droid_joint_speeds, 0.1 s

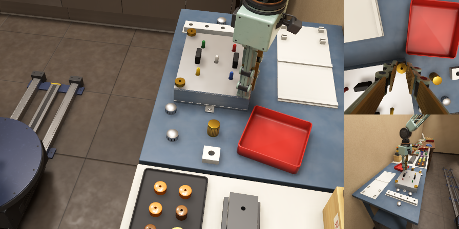R joints 3 61 73 0 46 -166, 988 -47 78, 0 0 -100, -30 -95 0, 25. Torso joints 227. Camera 916 -806 782, -10 66 -74, 99 17 1

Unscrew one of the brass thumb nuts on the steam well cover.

[0.00, 0.00, 0.00, 0.00, 0.00, 0.00, 0.92, 0.000]
